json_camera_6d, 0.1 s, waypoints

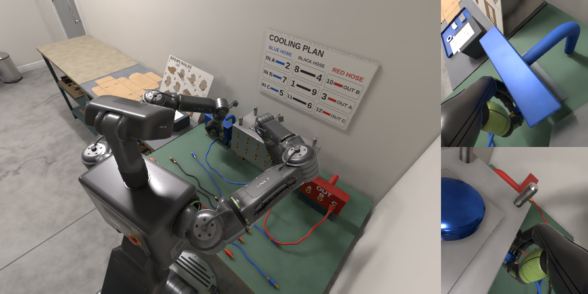R 241 81 1034, -11 64 76, 73 57 -37, 9, tips 15 34 124, 23 60 125, 6 57 125, -10 43 56, -22 42 51. L -8 -51 1243, 23 84 49, 64 25 -73, 9, tips 15 -34 124, 24 -61 125, 6 -57 125, -10 -43 56, -22 -42 51. Base. Camera 922, 2 -71 -70
{"right": {"position": [0.241, 0.081, 1.034], "rotation": [0.670, -0.516, 0.534, 0.734, 0.569, -0.370], "gripper": 0.009, "thumb": [0.015, 0.034, 0.124], "index": [0.023, 0.060, 0.125], "middle": [0.006, 0.057, 0.125], "ring": [-0.010, 0.043, 0.056], "little": [-0.022, 0.042, 0.051]}, "left": {"position": [-0.008, -0.051, 1.243], "rotation": [0.733, -0.480, 0.482, 0.641, 0.248, -0.726], "gripper": 0.009, "thumb": [0.015, -0.034, 0.124], "index": [0.024, -0.061, 0.125], "middle": [0.006, -0.057, 0.125], "ring": [-0.010, -0.043, 0.056], "little": [-0.022, -0.042, 0.051]}, "base": [0.000, 0.000, 0.000]}

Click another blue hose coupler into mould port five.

{"right": {"position": [0.242, 0.079, 1.035], "rotation": [0.669, -0.519, 0.532, 0.735, 0.570, -0.368], "gripper": 0.000, "thumb": [0.019, 0.061, 0.112], "index": [0.021, 0.046, 0.120], "middle": [0.005, 0.044, 0.118], "ring": [-0.011, 0.043, 0.055], "little": [-0.022, 0.042, 0.051]}, "left": {"position": [-0.007, -0.051, 1.243], "rotation": [0.734, -0.481, 0.480, 0.639, 0.249, -0.727], "gripper": 0.000, "thumb": [0.019, -0.062, 0.112], "index": [0.022, -0.049, 0.120], "middle": [0.005, -0.044, 0.118], "ring": [-0.010, -0.042, 0.056], "little": [-0.022, -0.042, 0.051]}, "base": [0.000, 0.000, 0.000]}
